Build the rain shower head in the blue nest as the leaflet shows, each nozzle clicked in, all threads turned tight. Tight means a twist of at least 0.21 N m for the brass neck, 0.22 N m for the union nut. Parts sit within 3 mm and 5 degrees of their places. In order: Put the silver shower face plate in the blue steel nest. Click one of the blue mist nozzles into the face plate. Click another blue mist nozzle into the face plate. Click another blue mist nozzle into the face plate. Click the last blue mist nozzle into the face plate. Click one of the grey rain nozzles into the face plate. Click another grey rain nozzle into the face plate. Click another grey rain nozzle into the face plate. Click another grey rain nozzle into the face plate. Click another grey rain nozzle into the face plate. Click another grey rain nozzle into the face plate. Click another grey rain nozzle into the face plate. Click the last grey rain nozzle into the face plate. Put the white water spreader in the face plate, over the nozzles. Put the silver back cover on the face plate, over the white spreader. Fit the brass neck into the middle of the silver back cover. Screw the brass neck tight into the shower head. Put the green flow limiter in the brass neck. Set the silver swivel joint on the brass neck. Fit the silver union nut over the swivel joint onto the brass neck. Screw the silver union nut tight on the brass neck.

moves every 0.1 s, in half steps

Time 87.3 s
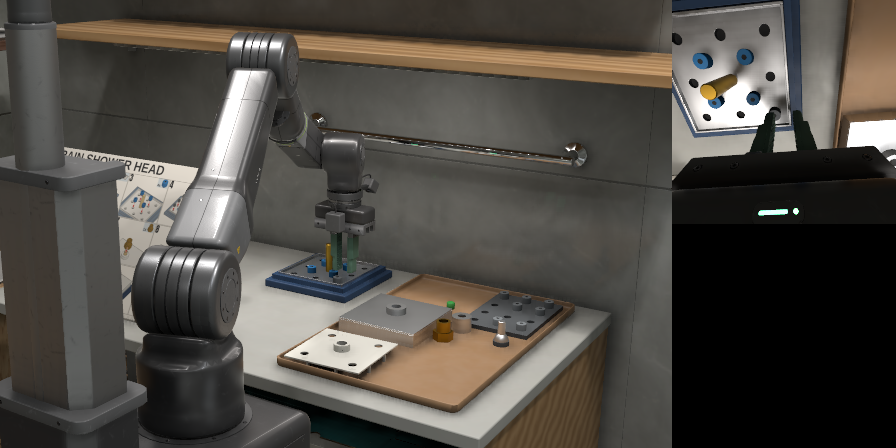C516 R505658720501600500585500447022e470550649

R585480470502500499500
R598486464504500498500
R603490462
R603494462503500497500
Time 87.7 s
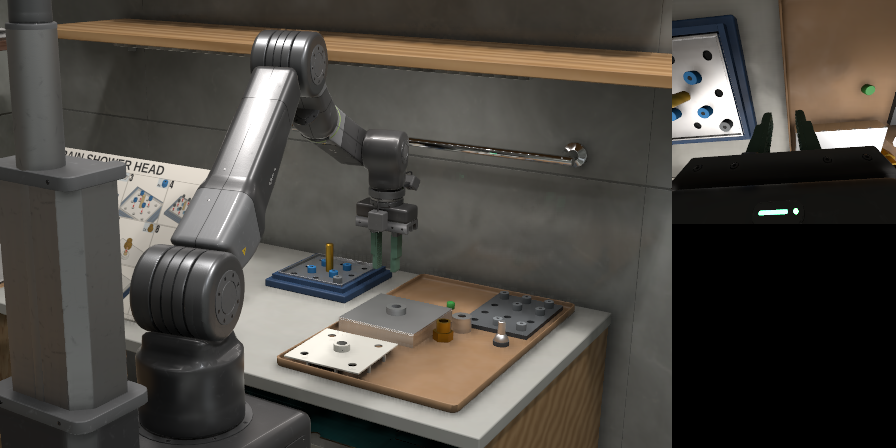C516 R526656713501600502585500447028e480549645

R602498465
R602500463504500498500
R603500462504500498500
R602502463503500497500
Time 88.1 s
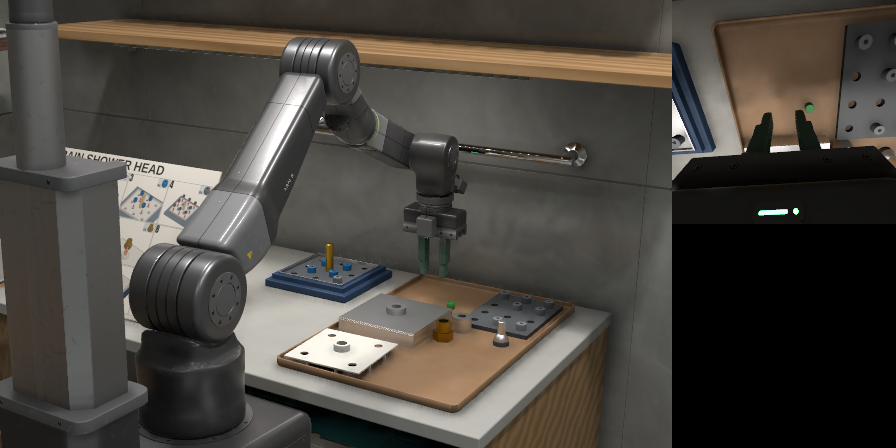C516 R545656706502600504585500448028e492551641

R601504466
R602504465
R602506463502502499500
R596510465
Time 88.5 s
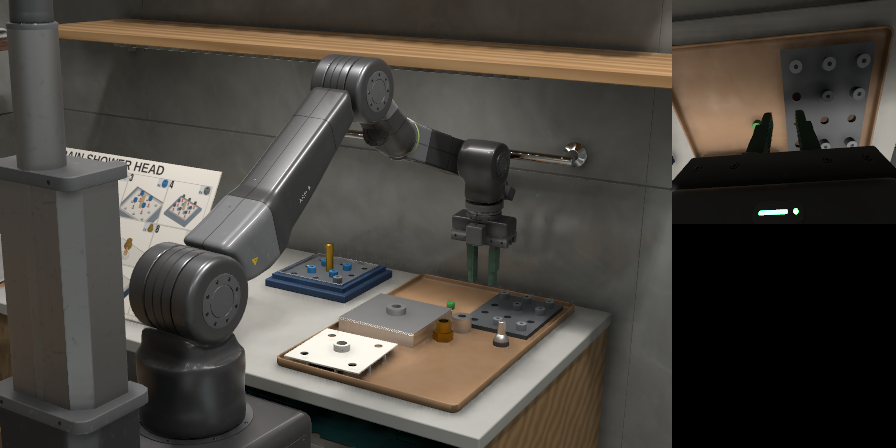C516 R570658698503600505585500447028e504557639

R586512467
R568514475
R543516484
R520514491
